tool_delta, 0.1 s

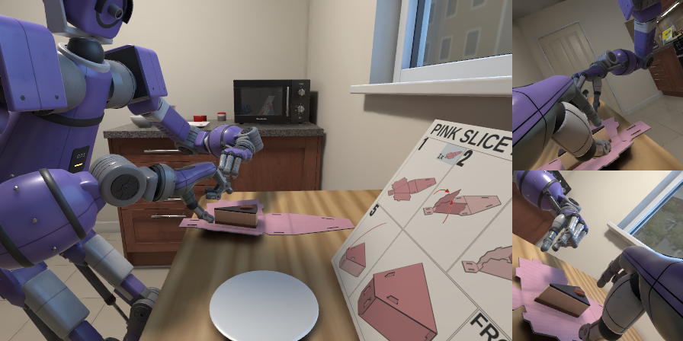R -80 227 577, 50 79 34, 47 -58 66, 40, tips 15 9 124, 15 84 126, 6 43 75, -9 31 73. L -93 238 732, -26 78 -56, 8 60 80, 12, tips 15 -27 125, 15 -65 125, 6 -44 74, -9 -31 73. Base. Camera 310, 0 26 96, 100 1 0

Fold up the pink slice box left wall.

R503475516498495489499t500500500i500500500m500500500r500500500 L500526514504499491499t500499500i500499500m500500500r500499499
